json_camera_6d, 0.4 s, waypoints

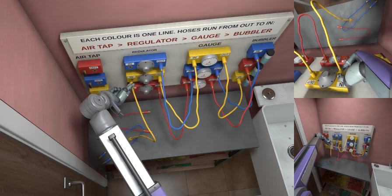R -63 -45 1046, 64 -64 42, -17 41 89, 0, tips 16 35 122, 16 59 122, 7 33 70, -8 29 64, -17 31 56. Base. Camera 1277, 0 -40 -92
{"arm": {"position": [-0.063, -0.045, 1.046], "rotation": [0.751, 0.643, -0.151, -0.174, 0.413, 0.894], "gripper": 0.000, "thumb": [0.016, 0.035, 0.122], "index": [0.016, 0.059, 0.122], "middle": [0.007, 0.033, 0.070], "ring": [-0.008, 0.029, 0.064], "little": [-0.017, 0.031, 0.056]}, "base": [0.000, 0.000, 0.000]}

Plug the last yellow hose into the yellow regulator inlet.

{"arm": {"position": [-0.063, -0.047, 1.046], "rotation": [0.752, 0.642, -0.150, -0.173, 0.412, 0.895], "gripper": 0.001, "thumb": [0.019, 0.065, 0.107], "index": [0.022, 0.028, 0.108], "middle": [0.007, 0.033, 0.070], "ring": [-0.008, 0.029, 0.063], "little": [-0.017, 0.031, 0.057]}, "base": [0.000, 0.000, 0.000]}
